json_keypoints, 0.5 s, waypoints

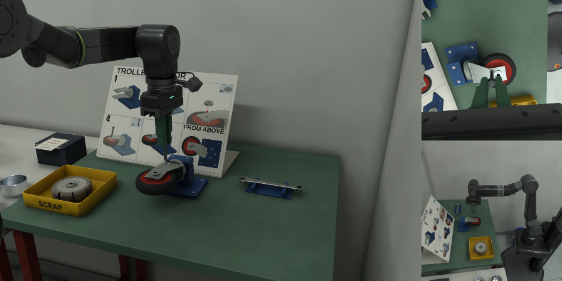R 582 -7 174, 0 0 -100, -99 -12 0, 12. Base. Camera -78 -539 518, 79 48 -38, 52 -85 0
{"arm": {"points": [582.4, -6.8, 294.3, 598.3, -5.1, 174.3, 566.7, -8.8, 174.3]}, "base": [0.0, 0.0, 0.000]}

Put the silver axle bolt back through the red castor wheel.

{"arm": {"points": [565.7, 13.4, 279.9, 574.2, 18.0, 159.9, 557.1, 7.8, 160.0]}, "base": [-0.6, -0.6, 0.000]}
